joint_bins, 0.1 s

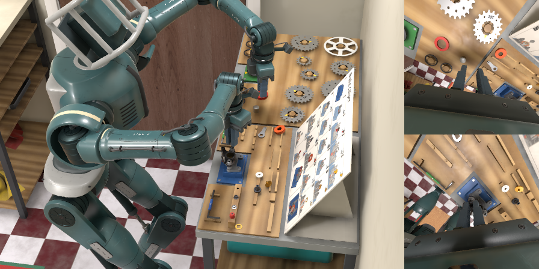R joints 102 11 -100 97 -79 82 -155, 402 22 92, 1 -1 -100, 86 -51 1, 9. L joints 109 50 -107 101 -78 86 68, 466 242 112, -1 -1 -100, 33 -94 0, 24. Torso joints 362. Base. Camera 630 -1411 1428, -16 73 -67, 98 17 -5

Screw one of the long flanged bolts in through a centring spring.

127 128 127 128 127 127 128 0 128 128 128 128 128 128 128 55 128 128 128 128
